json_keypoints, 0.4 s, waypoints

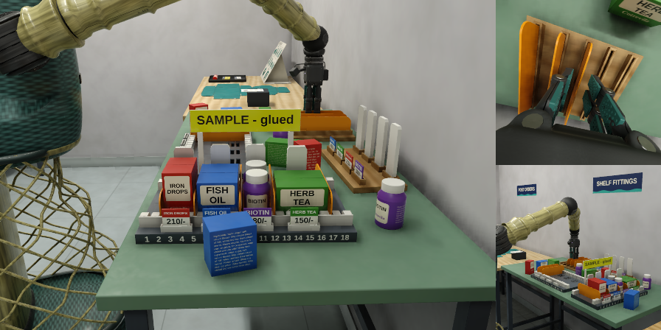R 942 -136 90, 0 0 -100, 34 94 0, 30. Base. Camera 222 -1395 384, 33 88 -33, 93 -36 -1
{"arm": {"points": [942.7, -135.6, 210.5, 934.0, -159.1, 90.5, 950.8, -112.4, 90.4]}, "base": [0.0, 0.0, 0.000]}

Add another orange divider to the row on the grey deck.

{"arm": {"points": [941.8, -136.7, 187.5, 933.2, -160.1, 67.5, 950.2, -113.4, 67.5]}}
